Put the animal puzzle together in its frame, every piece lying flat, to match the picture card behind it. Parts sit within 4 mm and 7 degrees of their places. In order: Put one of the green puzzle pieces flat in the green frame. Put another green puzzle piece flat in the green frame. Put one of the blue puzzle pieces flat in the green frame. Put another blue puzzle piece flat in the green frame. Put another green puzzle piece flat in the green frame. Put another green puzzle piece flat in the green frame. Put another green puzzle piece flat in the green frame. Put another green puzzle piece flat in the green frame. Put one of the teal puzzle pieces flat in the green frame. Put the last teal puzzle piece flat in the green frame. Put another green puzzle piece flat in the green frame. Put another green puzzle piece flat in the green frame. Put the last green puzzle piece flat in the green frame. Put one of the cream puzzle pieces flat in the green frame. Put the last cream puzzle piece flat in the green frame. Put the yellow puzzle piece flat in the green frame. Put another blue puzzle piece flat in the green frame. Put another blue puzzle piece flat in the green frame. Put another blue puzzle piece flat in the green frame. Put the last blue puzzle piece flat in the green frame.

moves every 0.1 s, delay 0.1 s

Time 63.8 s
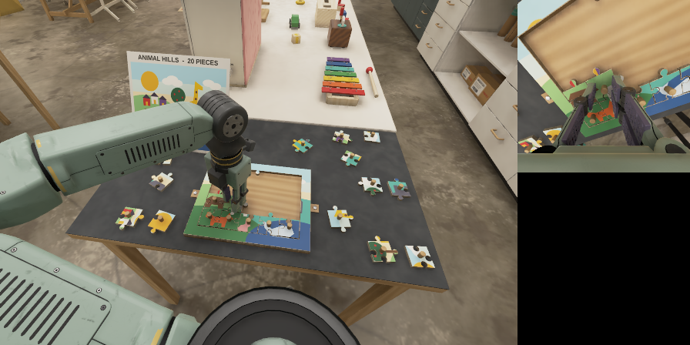C549 R486626335499600500582500442026e421554273

R500488500
R502484501
R507482503
R518483509
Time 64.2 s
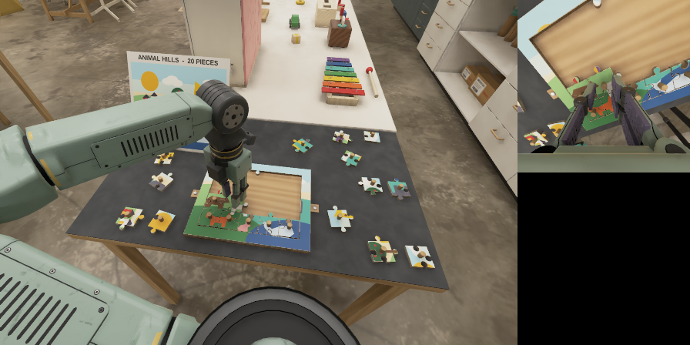C549 R486621336499600500582501442026e422552273

R530487515
R541493520e518501544
R548498524e522514554
R552501525e529510554
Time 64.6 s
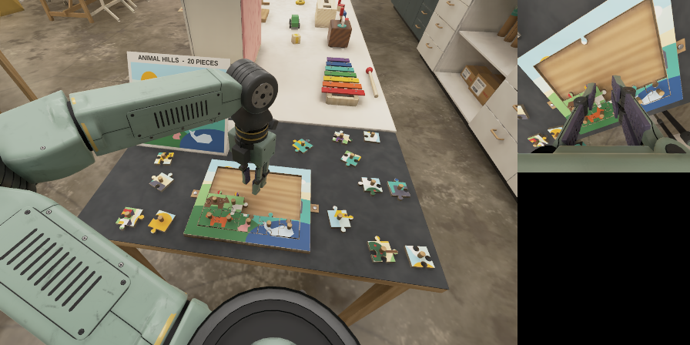C549 R501616343499600500582500442026e428549286

R552501525e534502548
R551500525
R552500526
R552500526
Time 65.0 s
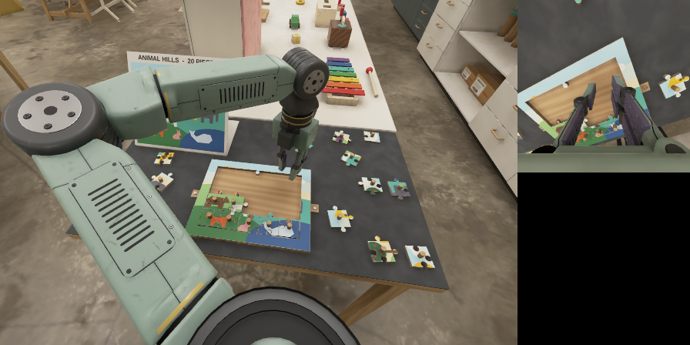C549 R527616355499600499582500442026e448551313

R552500525
R553500525
R552501526
R550502526
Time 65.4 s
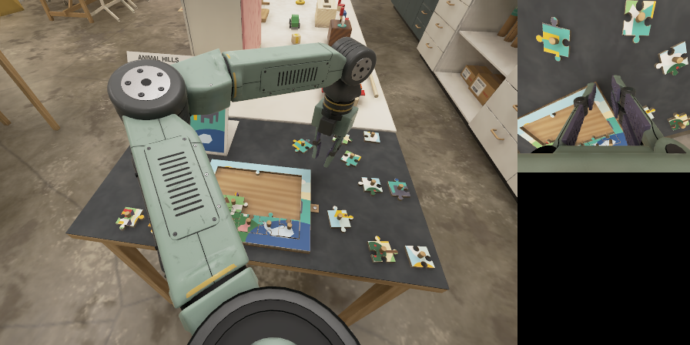C549 R547616365499600499582500442026e464552324

R549503525
R543504521
R535506517
R521506511
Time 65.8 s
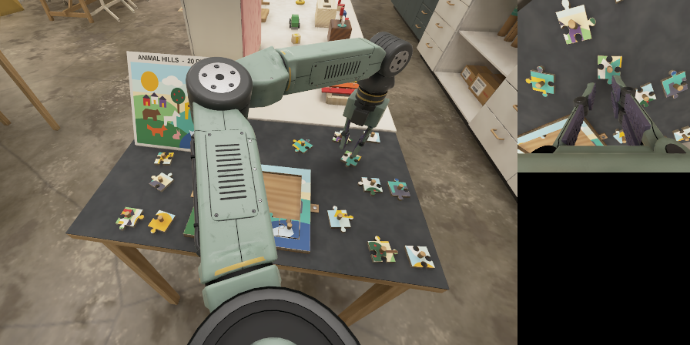C549 R568618374499600499582500442026e486555332

R509504507
R502502504
R500501501501500499500
hold
